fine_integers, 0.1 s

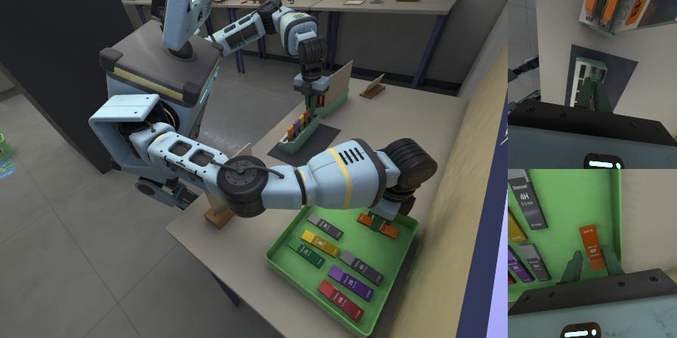R 666 -359 34, -1 0 -100, 52 85 0, 38. L 520 77 93, 2 1 -100, 85 -52 2, 8. Base. Camera 459 -692 582, -18 67 -72, 98 11 -13
66601,-35869,3439,-8544,-30166,-36,3787,51997,7724,9312,27328,15379,392,811,0,0,0

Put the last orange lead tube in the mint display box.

66599,-35868,1839,-8540,-30187,-46,3787,51993,7724,9347,27325,15376,401,563,0,0,-1
